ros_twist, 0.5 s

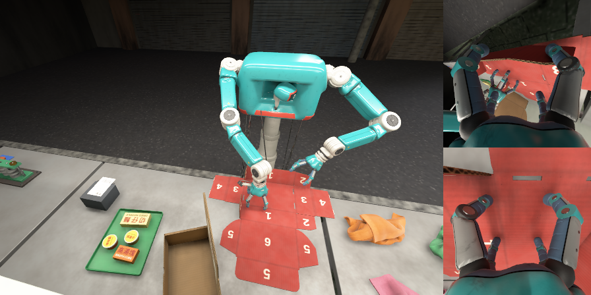R 499 -37 795, 0 1 -100, -73 69 0, 100, tips 0 -56 123, 59 0 123, 0 57 123, -56 0 123. L 348 161 872, 21 -57 -80, -28 75 -60, 112, tips 0 63 123, 62 0 123, 0 -62 123, -63 0 123. Base. Camera 1132 -62 1619, -76 -18 -62, -23 97 -1

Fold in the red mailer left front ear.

right_twist: {linear: {x: 0.000, y: 0.000, z: 0.000}, angular: {x: 0.00, y: 0.00, z: 0.00}}
right_gripper: {position: 0.099}
right_thumb: {thumb_x: 0.000, thumb_y: 0.000, thumb_z: 0.000}
right_index: {index_x: -0.004, index_y: 0.000, index_z: 0.001}
right_middle: {middle_x: 0.000, middle_y: 0.000, middle_z: 0.000}
right_ring: {ring_x: 0.000, ring_y: 0.000, ring_z: 0.000}
left_twist: {linear: {x: 0.039, y: -0.151, z: 0.037}, angular: {x: 0.00, y: -0.01, z: -0.45}}
left_gripper: {position: 0.111}
left_thumb: {thumb_x: 0.000, thumb_y: -0.002, thumb_z: 0.001}
left_index: {index_x: 0.000, index_y: 0.000, index_z: 0.000}
left_middle: {middle_x: 0.000, middle_y: 0.000, middle_z: 0.000}
left_ring: {ring_x: 0.000, ring_y: 0.000, ring_z: 0.000}
cmd_vel: {linear: {x: 0.000, y: 0.000}, angular: {z: 0.000}}
